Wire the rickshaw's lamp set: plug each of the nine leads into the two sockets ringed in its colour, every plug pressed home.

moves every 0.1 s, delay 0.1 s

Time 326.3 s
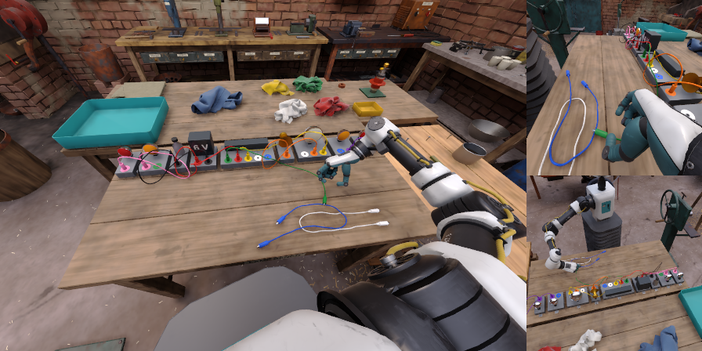C551 R565633344485585449404500529019t516522607i517568608m506544574r490541566l478539559e608580286

R497528488
R497524491t500498500i500498500
R498520493t501504499i501494498m500500499r500500499l501500499
R498514495t501504500i500500499m500499500r500499501l501500500
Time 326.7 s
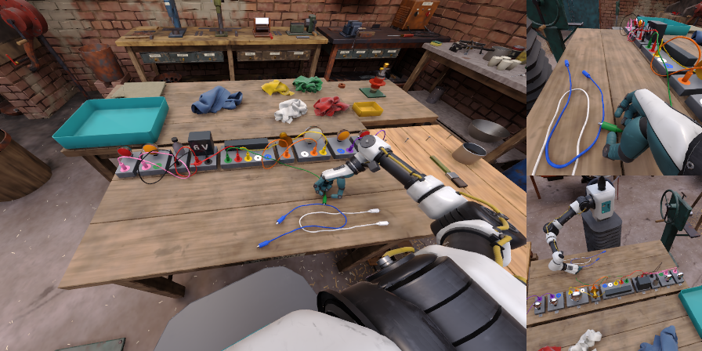C551 R564643340484585450405500530017t516523607i517567608m506544574r490541566l478539559e608584283

R499508497t501506499i501495498m500500499r500500499
R499503498t500502500i499503501m500500501r500500501l500500501
Rt500501500
hold
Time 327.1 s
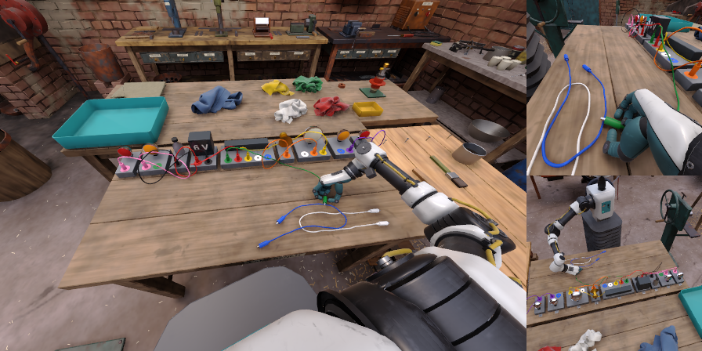C551 R564648339484585450405500530011t517528606i518564607m506543573r490540566l479539559e607588282

Ri500502500
hold
Rt500505500i500496500
hold
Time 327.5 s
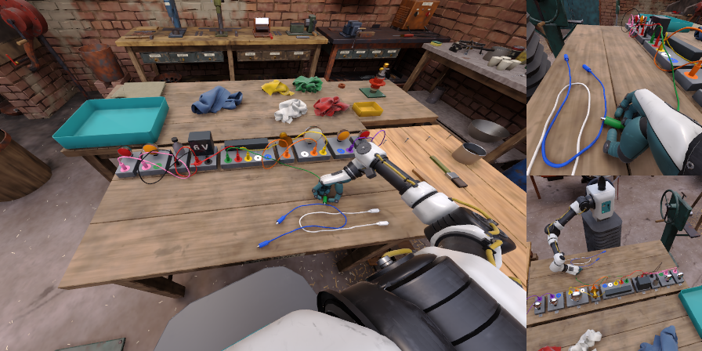C551 R564648339484585450405500530012t517528606i517567607m506543574r490541566l479539560e607587283

hold
Ri501495500
Ri501495500
Rt500498500
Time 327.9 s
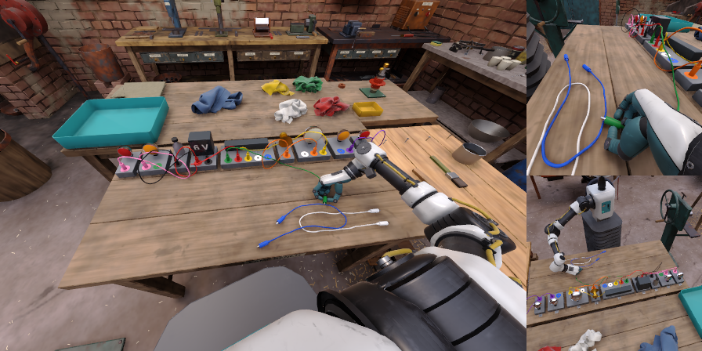C551 R564648339484585450405500530006t518532606i518562608m506543574r490541566l479539560e607587283

Rt499496500i500495500
Rt500500499i500499499
Rt500504499i500497498m500500497r500500497l500501498
Ri500499498l501500497
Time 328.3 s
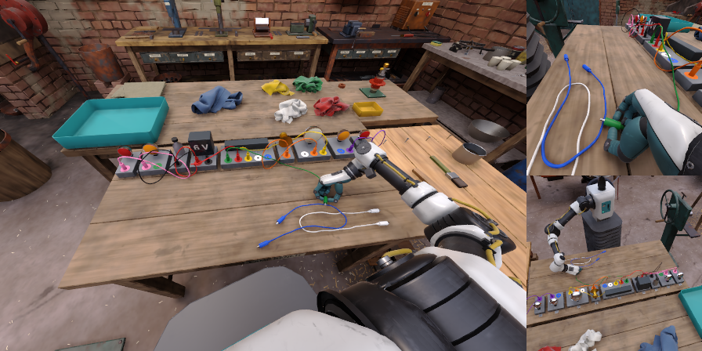C551 R564648339484585450405500530005t517530606i518557608m506543574r490541566l479539560e607588282

Ri500497499m500500497r500500497l501500497
Rt500503499m500500497r500500497l501501498
Rt500502500m500500497r500500497l500500498
Rt500502499m500500497r500500497l500500498
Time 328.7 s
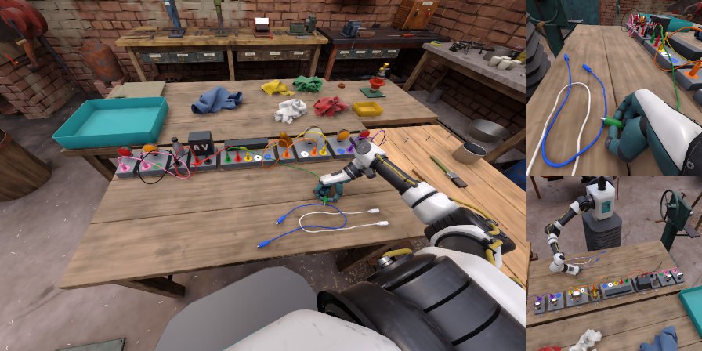C551 R564648339484585450405500530002t518533606i518558607m506544570r490540563l479539556e607587282

Rm500500497r500500497l500500498
R499498499t500503498i501495497m500500497r500501498l500501498
R497491499t500506497i501492496r500501498
R494483500502500500500t500504498i501494497m500501498r500501498l500501498
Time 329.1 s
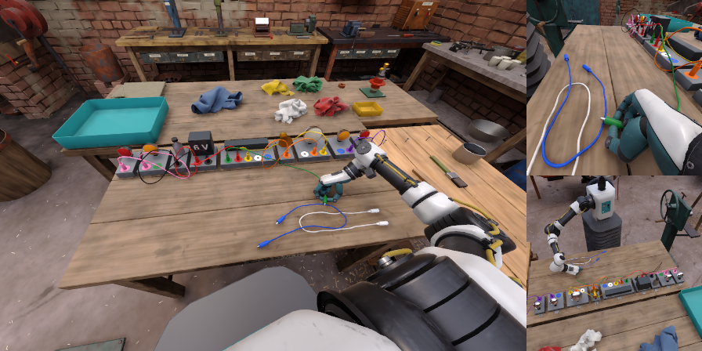C551 R563648339484585450405500530002t518534606i518558607m506544566r490541559l479540554e607587282

R483478503507499499500m500501498
R470478506514497500500i501495498m500501498r500501498
R457482508522494500500l500501499
R449486509528492500500t500505498i501493497
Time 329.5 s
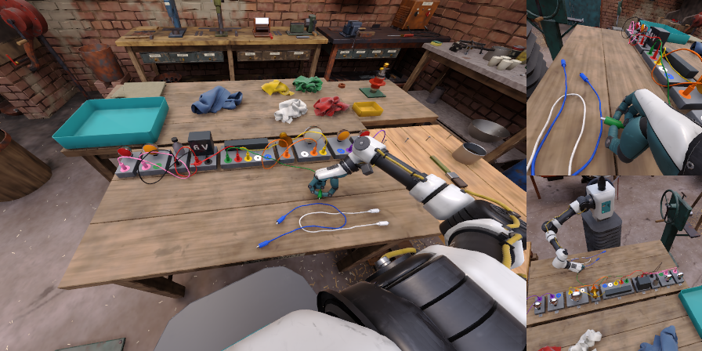C551 R555640341486591462404496527002t518534606i518558608m506545564r490542557l478541552e610580283

R448489509528492501500t500506497i501492496m500500499r499501499
R452491509525493501500t501507496i502491495
R461494508518495501500t501509495i502490494
R471495507512497501500t500505498i501494497
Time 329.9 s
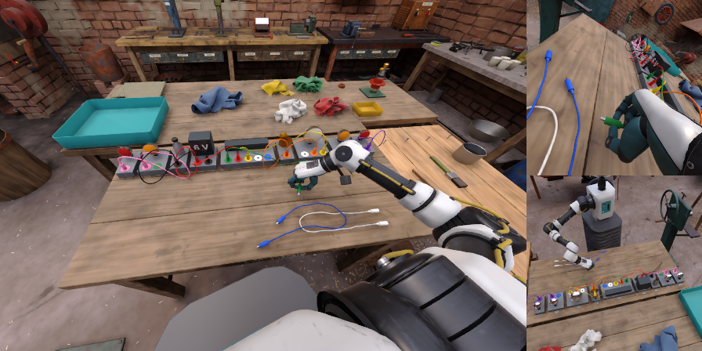C551 R534637347488599498401488512002t518534606i519557607m506545563r490543556l478542551e607589281

R484497504t500503499i501495498
R494499501502500500500
hold
Rt500504498
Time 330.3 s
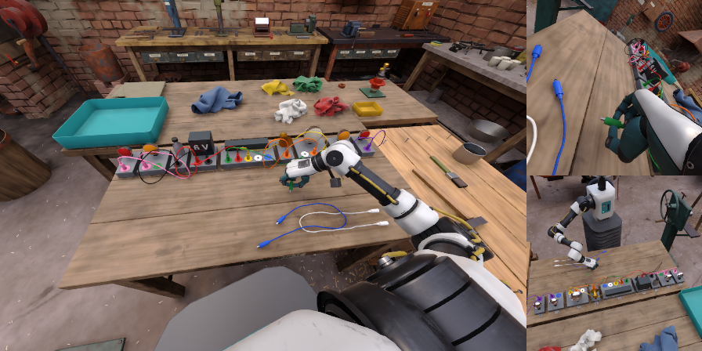C551 R530636348487599503401487511002t518534606i519558608m506545563r490543556l478542551e603595280

R499498499
hold
B500504506
B499514520
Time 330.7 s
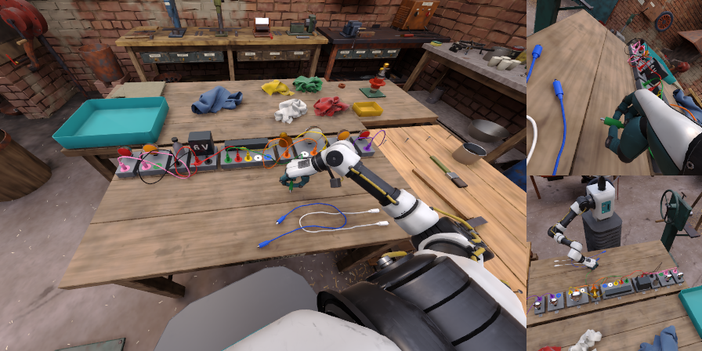C551 R529636348487599503401487511002t518534606i519558608m507545563r490543556l478542551e603595280

B498527538
B496539553
B495545562
B495545562
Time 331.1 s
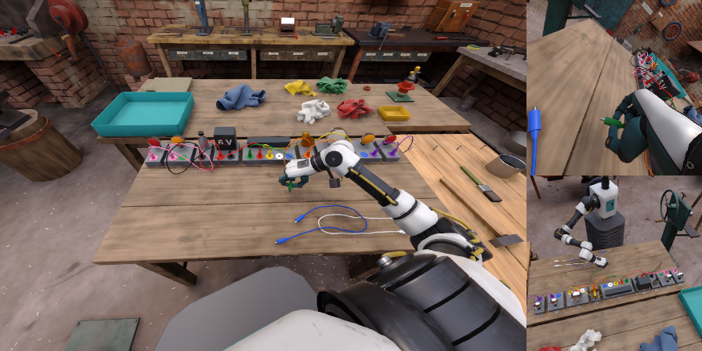C551 R529636348487599503401487511002t518534606i519558608m507545563r490543556l478542551e603595280

B496540555
B498530541
B499516523
hold
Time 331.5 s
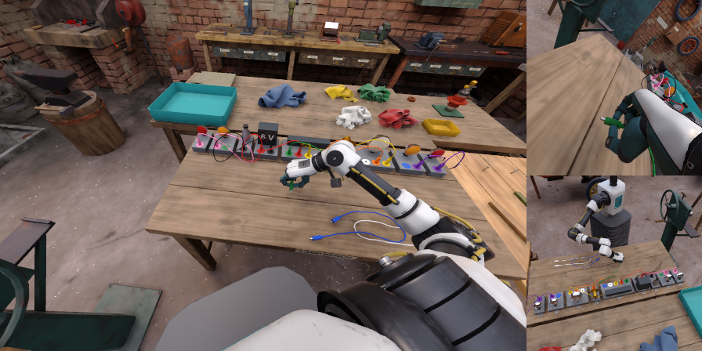C551 R531636349488599502401487511002t517534606i519558608m506545563r490543556l478542551e606595281

hold
hold
hold
hold
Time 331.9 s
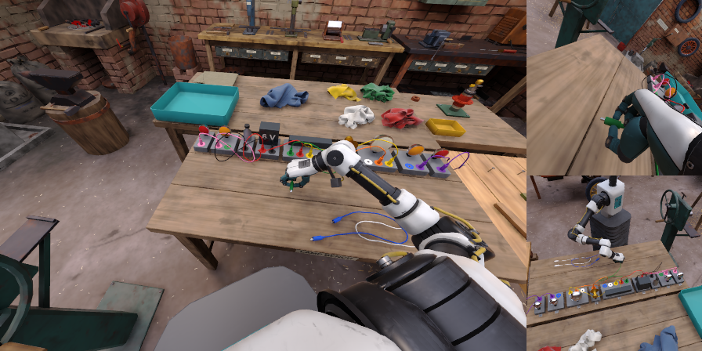C551 R530637348487599502401487511002t517534606i519558608m506545563r490543556l478542551e603595280

hold
hold
hold
R499498500
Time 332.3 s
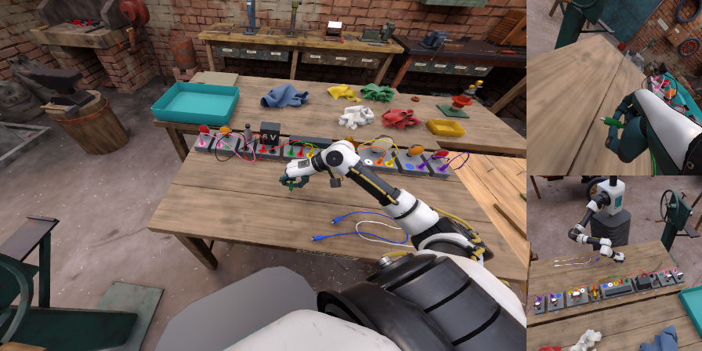C551 R530636348487599503401487511002t517534606i519558608m507545563r490543556l478542551e603595281

R492496501501500503500
R483494503502500506500
R473494506506499509500
R464494509510498511500
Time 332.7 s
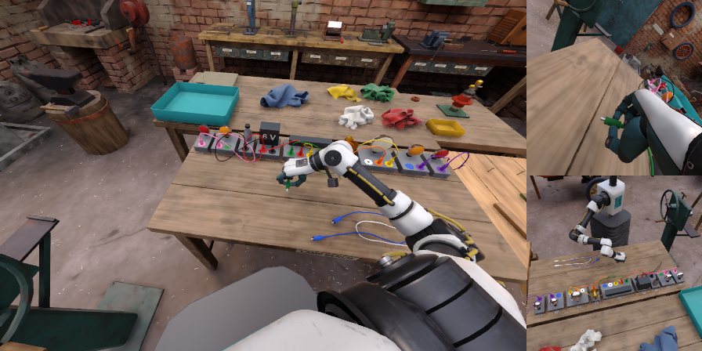C551 R523635350480598506403479509002t517534606i519558608m507545563r490543556l478542551e599600281

R454494511515497514500
R446494513520496515500
R440494514525497515500
R437493515527498513500
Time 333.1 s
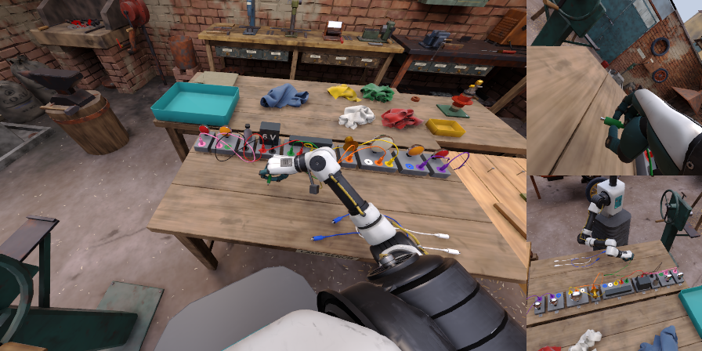C551 R502632356460587529409459496002t517534606i519558608m506545563r490543556l478542551e580618278

R436493515528500511500i501494496
R436492517528501509500i501495497
R439492523527502506500t500505497i501493496
R445493531526503501500t501506497
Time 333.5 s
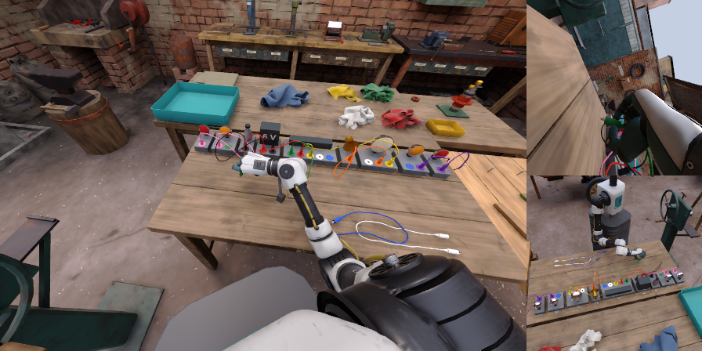C551 R476629366450564559415452479002t517534606i519558608m506545563r490543556l478542551e548630273

R455494543526504494500t501508496i502491495
R469495552524503488500t501509495i502490494
R483497558521502483500t501510495i502489494
R493500558517502481500
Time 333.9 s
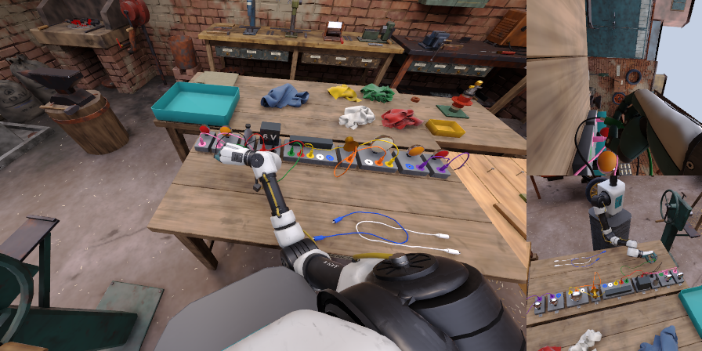C551 R462627387460546579409473469002t518534605i518557607m506545563r490543556l478542551e527624284

R498502552512502483500t501510495
R500504542506501486500
R502505530501500490500t501512494i502488493
R503505520498501493500
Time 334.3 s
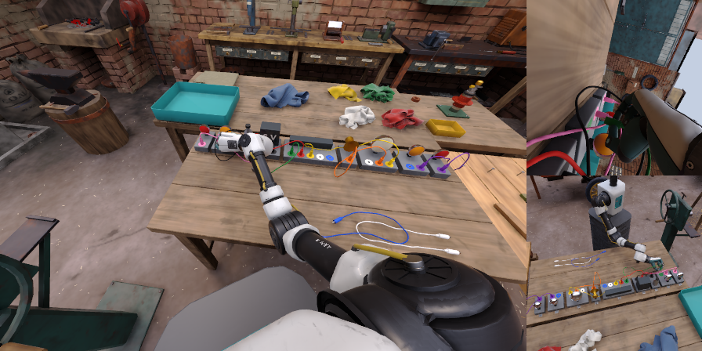C551 R461629405469544584405495468002t518534605i520557608m506545563r490543556l478542551e521614298

R502503509t501510496i501489495
Rt502506497i495494497
R501498499t502505498i494496498
Ri497494497
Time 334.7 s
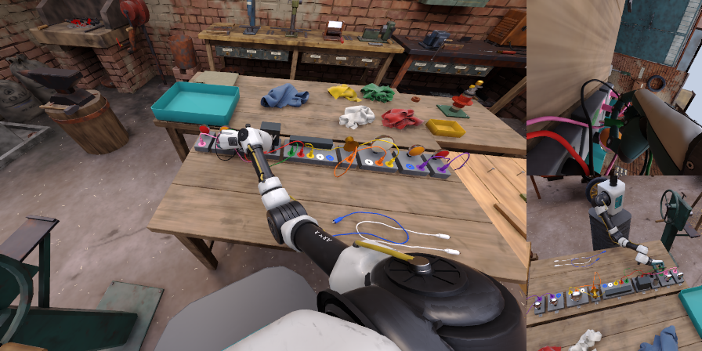C551 R462631408471547584405497469002t517534606i520557608m506545563r490543556l478542551e520612300

hold
hold
hold
R500500499499499499500
R500502500498499499500
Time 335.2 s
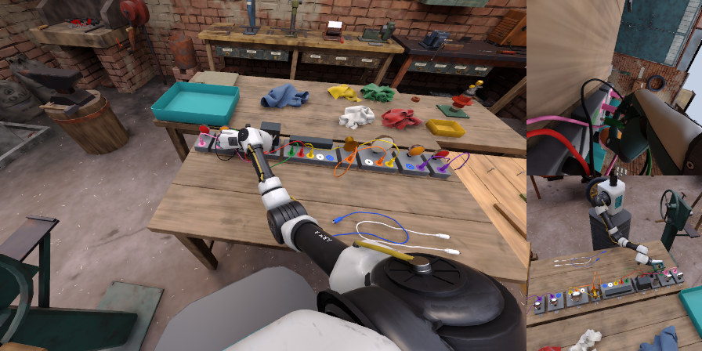C551 R462631408472547584405497469002t517534606i519558609m506545563r490543556l478542551e520611300

R500503500
R499503499
R499503498
R499503498
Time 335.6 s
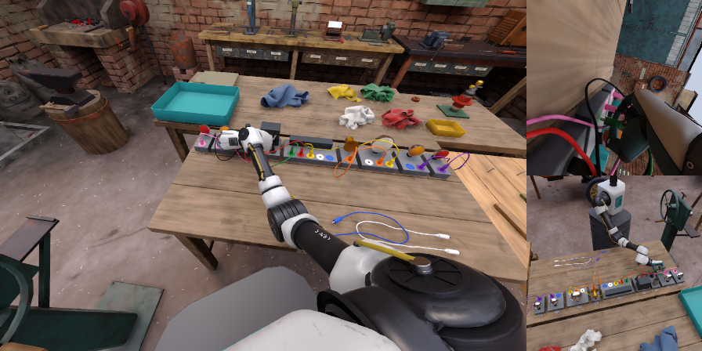C551 R462633408471548583405497468002t517534606i519558609m507545563r490543556l478542551e520611301

R500504498
R500505499
Rt501507497i501491496
Rt502508496i502490495
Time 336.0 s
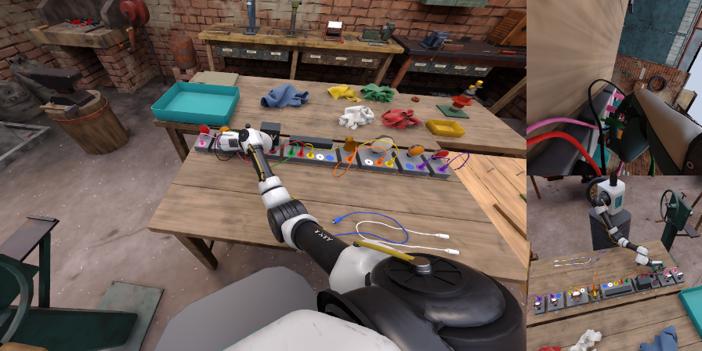C551 R462634408471548583405497469002t516534606i519558608m506545563r490543556l478542551e520611301

Rt502510496i502489494
Rt503511495i503488493
R501503498t503513494i502487492
R501499498t503512494
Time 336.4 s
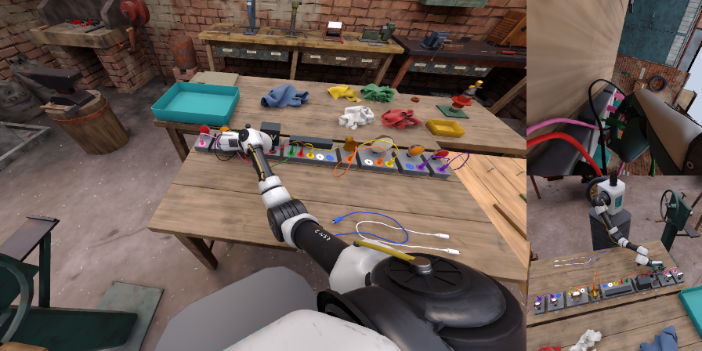C551 R462634408471548583405497469001t516535605i523557608m507545563r490543556l478542551e520611301

R500493499i496489493
R500489499
R499489499t504508497i497492496
R499493498t504505498i494496498
